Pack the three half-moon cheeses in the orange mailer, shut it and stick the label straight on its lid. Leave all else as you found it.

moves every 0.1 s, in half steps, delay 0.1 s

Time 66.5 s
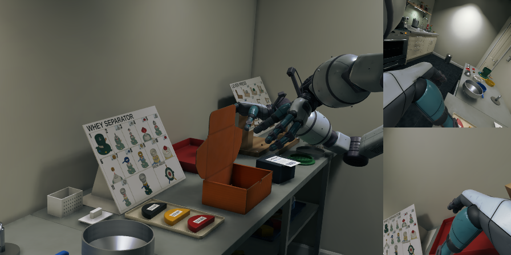C513 R547614770439539431421480559119t521486652i530630654m506630655e698655823 L557590611421561489486500599119t521513652i530370654m506370654e626530544

hold
R500498500 L500498500
R500490500e500488500 L500490500e505482503
R500478500e501476502 L502480499e511464507
R501466502e503466500 L503468500e512450508
R503462500e503460500 L503462500e512446508
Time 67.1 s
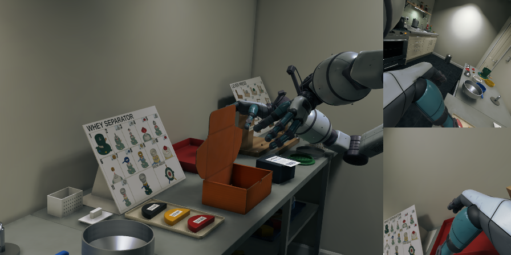C513 R547611770439538431421480559119t521486652i530630654m506630655e698651823 L557587611421561489485500599119t521513652i530370654m506370654e628524545

R502452499e502454499 L500454500e514440507
R500446500e500448500 L500446500e516438507
R500444500501500502500e498448501 L500446500501500502500e515438506
R500452500e501452502 L500452500e512444505
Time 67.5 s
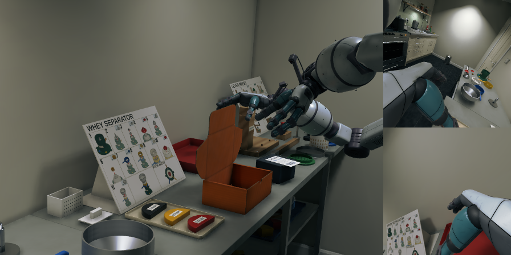C513 R547601770439538431421480559119t521486652i530630654m506630655e698641824 L557577611421561489485500599119t521513652i530370654m506370654e631511546

R500458500e502454499 L500458500e509448505
R498458501e502454499 L500458500e508448506
R500454500e502452499 L500454500e508446506
R500454500e502452499 L500452500e508446506
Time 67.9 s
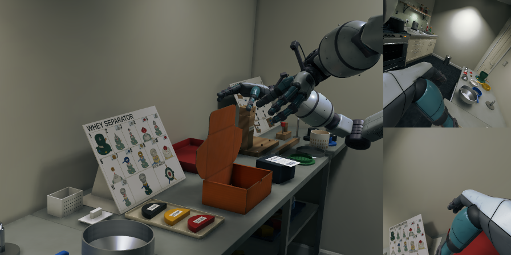C513 R547591770438538431422479558119t521486652i530630654m506630655e698631823 L557567611421560489485499599119t521513652i530370654m506370654e633500547

R500452500e502450499 L500452500e509446505
R500454500e502452499 L500456500e508446506
R500452500e502450499 L500454500e509446505
R500456500e503452500 L501456502e507448505
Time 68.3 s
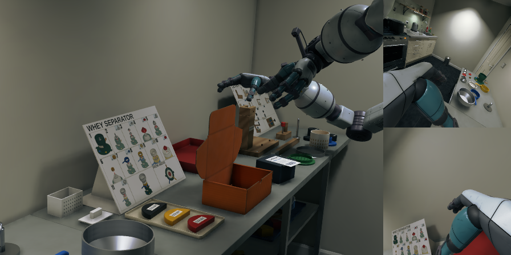C513 R547581770438538431422479558119t521486652i530630654m506630655e698621823 L557558611421560489485499599119t521513652i530370654m506370654e635489549

R500456500e504452499 L501456502e507448505
R500456500e504450499 L500456500e508446506
R500450500e504448499 L502452499e509444505
R500452500e506448498 L502454499e509444505
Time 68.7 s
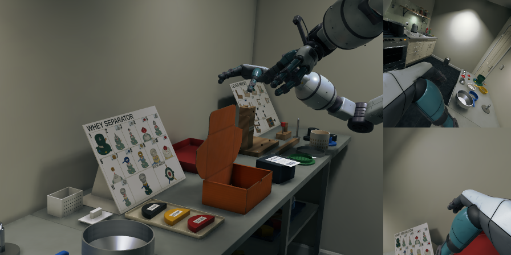C513 R547572770438538431422479558119t521486652i530630654m506630655e699611823 L557548611421560489485499599119t521513652i530370654m506370654e636478550

R502454499e506448498 L502454499e508444506
R500456500e507448496 L500456500e509442508
R500456500501500502500e507446496 L500456500e508442509
R500454500e507444496 L501454502501500502500e509440508
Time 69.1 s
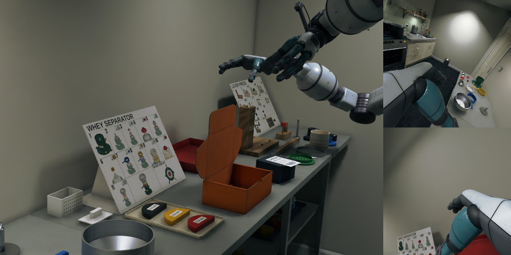C513 R547562770438538431422479558119t521486652i530630654m506630655e700600822 L558539611421560489485499599119t521513652i530370654m506370654e638466551

R501454502e509444495 L501454502e510440510
R501458502e508444494 L502458499e509440511
R502460499e509444492 L502458499e509438514
R500460500e511442491 L500458500e510436515
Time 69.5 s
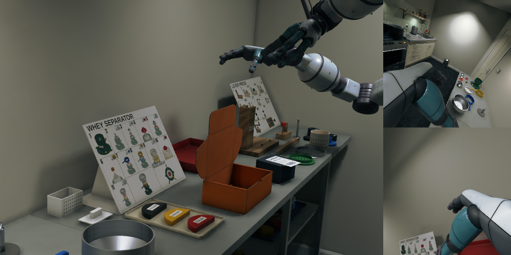C513 R547554770438538431422478558119t521486652i530630654m506630655e701591822 L558531611420560489485499599119t521513652i530370654m506370654e639457553

R500466500e512442490 L498464501499500498500e507438518
R500480500499500498500e515446487 L498476501e502442522
R498494501e512462490 L497488503e500456518
R497502503500500497500e508480494 L495498504500502497500e499476514
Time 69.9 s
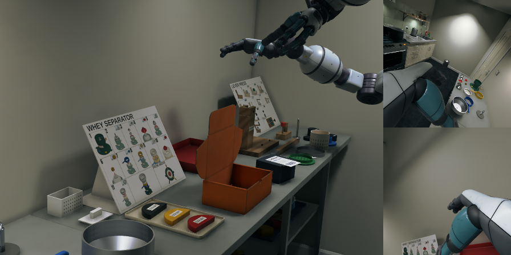C513 R548547770438538431422479558119t521486652i530630654m506630655e704578819 L558523611421560488485499599119t521513652i530370654m506370654e641441558

R497516500499500496500e500500497 L497506503
Re498502501
hold
hold
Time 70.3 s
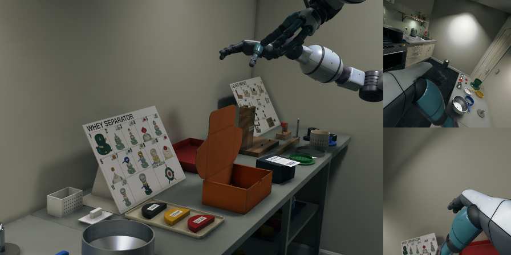C513 R547549770439539431421481558119t521486652i530630654m506630655e705578819 L557524611422561489486500599119t521513652i530370654m506370654e640441559

hold
B500501500
B500505500
B500511500
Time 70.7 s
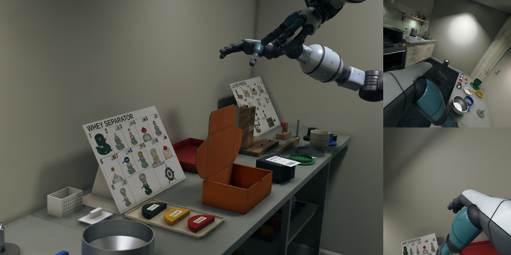C513 R547548770439538431421480558119t521486652i530630654m506630655e704578818 L557524611421561489486500599119t521513652i530370654m506370654e640441558

B500517500
B500523500
B500527500
B500531500
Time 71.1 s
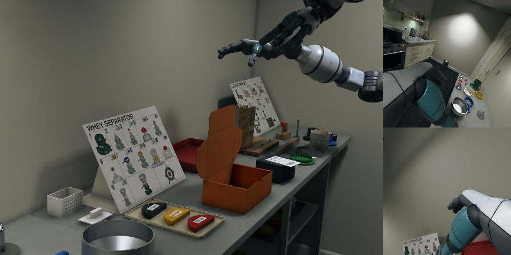C513 R544548764439538431421480558119t521486652i530630654m506630655e701577810 L554524605421561489486500599119t521514652i530370654m506370654e637441550

L499500498 B500534500
B500537500
B500538500
B500538500
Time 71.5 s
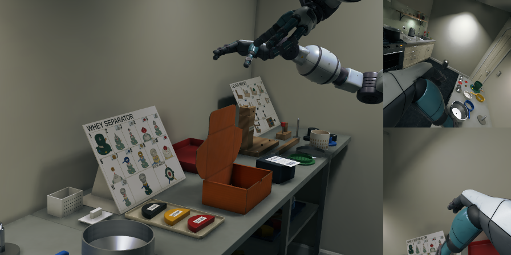C513 R539548752439538431421480558119t521486652i530630654m506630655e696577800 L549524593421561489486500599119t521514652i530370654m506370654e632441540

B500537500
B500536500
B500533500
B500530500
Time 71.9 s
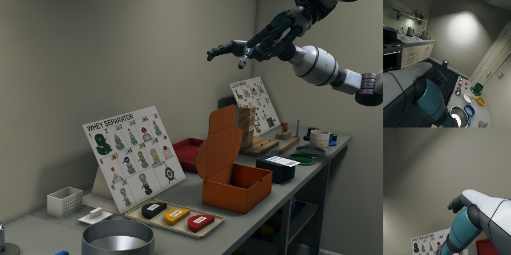C513 R532548736439539431421480558119t521486652i530630654m506630655e689577783 L542524577421561489486499599119t521514652i530370654m506370654e625441523

B500525500
B500521500
B500515500
B500509500
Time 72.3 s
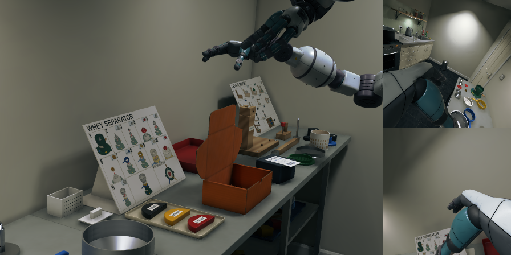C513 R528548727439539431421480558119t521486652i530630654m506630655e685577775 L538524568421561489486499599119t521514652i530370654m506370654e621441514

hold
hold
hold
hold
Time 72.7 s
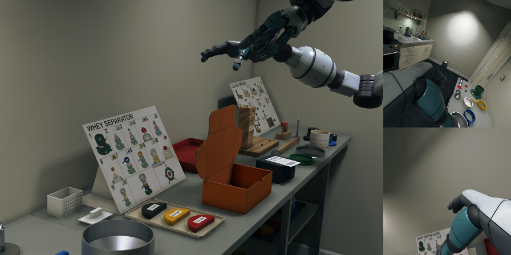C513 R527548725439539431421480558119t521486652i530630654m506630655e685577774 L537524566421561489486499599119t521514652i530370654m506370654e621441514

hold
hold
hold
hold
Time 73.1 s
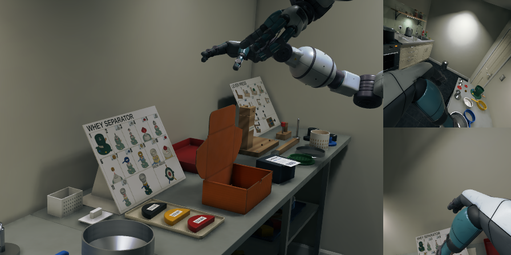C513 R528548726439539431421480558119t521486652i530630654m506630655e685577774 L537524567421561489486499599119t521514652i530370654m506370654e621441514

hold
hold
R500498497497500500500
R501496494494498499500
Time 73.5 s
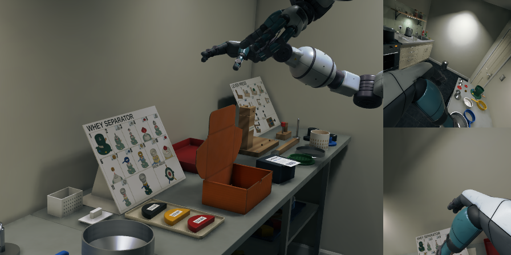C513 R528548726439538431421480558119t521486652i530630654m506630655e685577774 L538524567421561489486500599119t521514652i530370654m506370654e621441514

R504490489488498502500e503498503
R504484486483498501500e504496505
R509480482474496500500e505496503
R511474478467494501500e505494503
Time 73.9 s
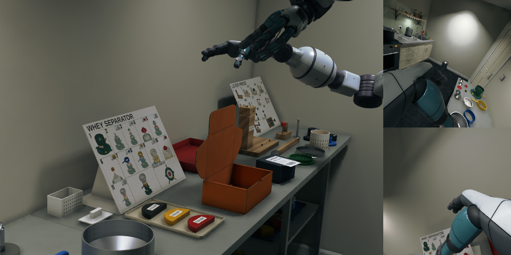C513 R528545723440531427421486559119t521486652i530630654m506630655e685577775 L538524567421561489486499599119t521514652i530370654m506370654e621441514

R514470476462492501500e507494505
R514468473456492500500e507494505
R515460474450492499500e506492508
R518456475443490497500e509492508
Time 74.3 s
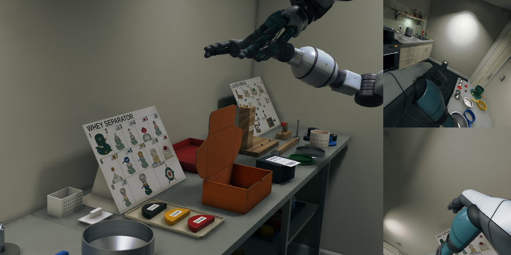C513 R531538718444509418417502556119t521486652i530630654m506630655e687576776 L538524567421561489486499599119t521514652i530370654m506370654e621441514

R521454478439488496500e509492508
R522450482432486493500e510490510
R524450488428486492500e513488510
R525452495424484490500e513490510
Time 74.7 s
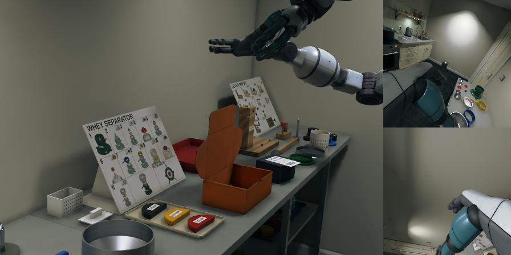C513 R536526714451473417414529542119t521486652i530630654m506630655e689574778 L538524567421561489486499599119t521514652i530370654m506370654e621441514

R524448501419484489500e513488510
R523456509415482485500e513488510
R522458518412480484500e515486511
R520464525408480483500e515486511 L500500500
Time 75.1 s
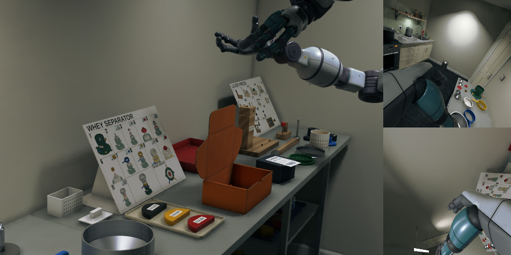C513 R541515716455434440415552507119t521486652i530630654m506630655e692571780 L538524567421561489486499599119t521514652i530370654m506370654e621441514

R515472531407480481500e515488509
R515480537405480479500e515490509
R512492540403478479500e515492509
R508508545401478478500e516490510
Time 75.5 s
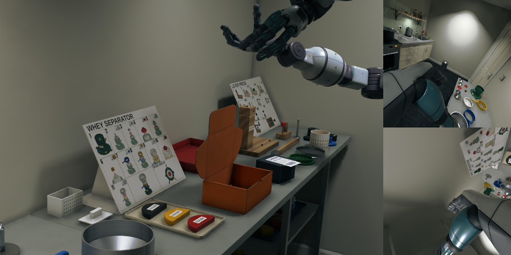C513 R544509723451415479423553464119t521486652i530630654m506630655e694569781 L538524567421561489486499599119t521514652i530370654m506370654e621441514

R508512548401480480500e518488509
R507524549401482480500e518486509
R504536546401482480500e516488507
R506546545401484480500e518488509
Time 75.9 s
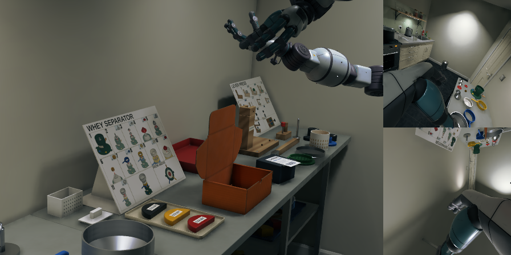C513 R545512735438427529438523425119t521486652i530630654m506630655e698567783 L538524567421561489486499599119t521514652i530370654m506370654e621441514

R506554542402488482500e516486510
R509560536404490484500e516486510
R511562532408494485500e516486507
R513566528412496487500e516486507
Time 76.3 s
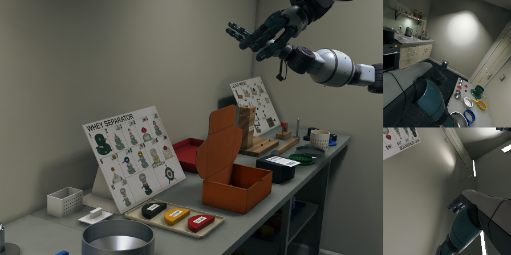C513 R546527746426475562446468422119t521486652i530630654m506630655e702564786 L537524567421561489486499599119t521514652i530370654m506370654e621441514

R516568526413500489500e516488507
R518574522416502489500e515490509
R521568516423506491500e514488507
R523566512428508492500e512488505
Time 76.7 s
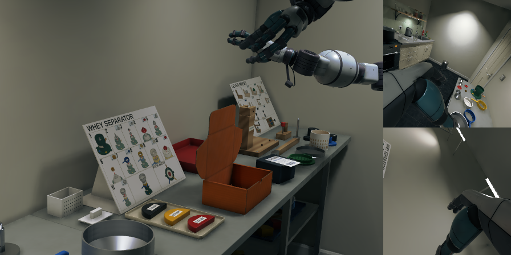C513 R549541751425516564443436449119t521486652i530630654m506630654e705562787 L538524567421561489486499599119t521514652i530370654m506370654e621441514

R525560511433510491500e512488505
R526560510438512491500e511490504
R526556507445514493500e509492505
R525550505451514494500e508492504
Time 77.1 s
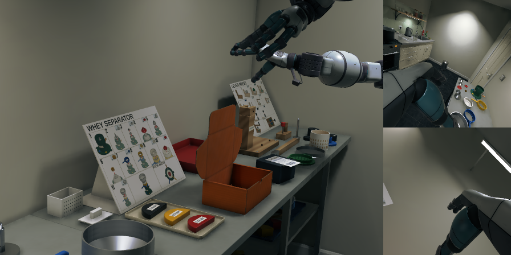C513 R555557753431552551436423492119t521486652i530630654m506630654e708559788 L538524567421561489486499599119t521514652i530370654m506370654e621441514

R524546504457514494500e508494504
R521538503462514495500e507492502
R521534503468512495500e507494502
R518528503473510496500e505496503
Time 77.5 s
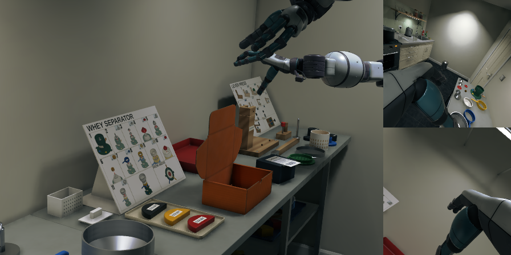C513 R560567753438568539434428521119t521486652i530630654m506630654e710558789 L538524567421561489486499599119t521514652i530370654m506370654e621441514

R516524500479508497500e503496503
R510514500485506497500e501496502
R506508501492504499500e500496500
R503506500e499500498
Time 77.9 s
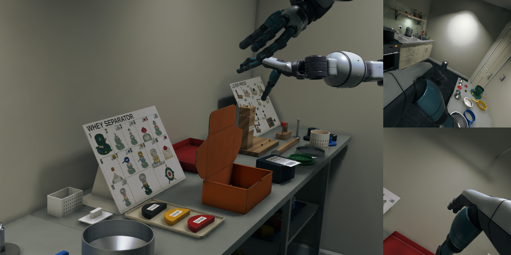C513 R563571753441574532435433535119t521486652i530630654m506630654e711557789 L538523567421561489486499599119t521514652i530370654m506370654e621441514

hold
hold
hold
hold
hold
